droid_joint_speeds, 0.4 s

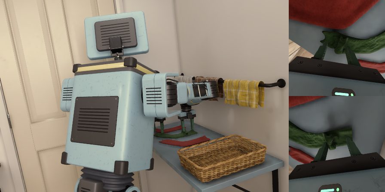R joints 104 21 -101 72 -92 75 2, 571 -128 841, -2 0 -100, 77 -64 -2, 56. L joints 93 19 -86 86 -109 87 -119, 504 59 838, 1 1 -100, -12 -99 -1, 55. Torso joints 444. Base. Camera -815 -684 1352, 84 52 -17, 50 -85 -13

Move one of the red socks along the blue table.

[0.03, 0.02, 0.02, 0.03, 0.02, 0.04, 0.01, 0.49, 0.03, 0.00, 0.02, 0.03, 0.03, 0.04, 0.02, 0.50, 0.000, 0.000, 0.000, 0.000]
